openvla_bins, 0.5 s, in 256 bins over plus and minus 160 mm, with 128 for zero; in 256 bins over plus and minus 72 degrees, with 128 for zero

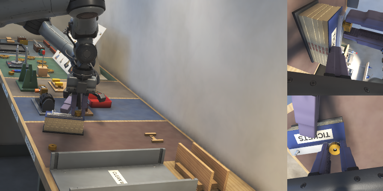R -222 53 1480, -15 95 28, 97 10 20, 23. L -272 48 1519, -29 54 -79, 6 -82 -58, 0. Base. Camera 577, 15 -95 -28

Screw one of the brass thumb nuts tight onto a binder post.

128 128 128 112 228 157 0 128 128 128 128 128 128 0 128 128 128
